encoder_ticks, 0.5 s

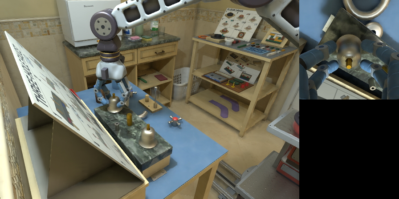R joints 42 51 62 0 67 -170, 814 -481 117, -1 0 -100, -61 79 0, 36, tips 18 -26 146, 18 26 147, -18 26 146, -18 -26 146. Torso joints 404. Base. Camera 1054 41 467, -52 -68 -52, -81 59 3
2527,2628,2755,2045,2811,114,36,18,-26,146,18,26,147,-18,26,146,-18,-26,146,404,0,0,2048

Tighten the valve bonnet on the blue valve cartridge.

2527,2630,2756,2045,2809,120,25,18,-19,146,18,19,147,-18,19,146,-18,-19,146,404,0,0,2048
